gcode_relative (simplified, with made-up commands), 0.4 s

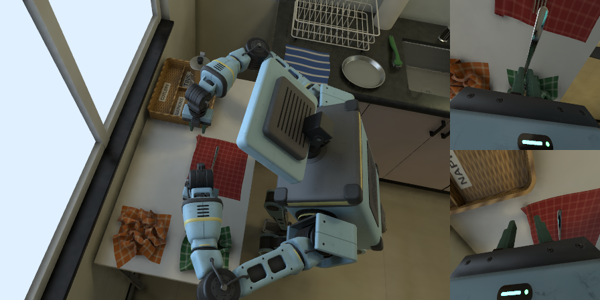R 533 -156 77, 0 0 -100, -100 1 0, 38. L 449 158 83, 0 -1 -100, -100 1 0, 6. Base. Camera 369 554 1183, 3 -50 -87, -98 -19 7

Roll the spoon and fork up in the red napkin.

T1 G91 G1 X13.7 Y-15.6 Z2.0 A0.2 B0.1 C0.0 S40.8
T2 G91 G1 X0.0 Y0.0 Z0.0 A0.0 B0.0 C0.0 S5.6
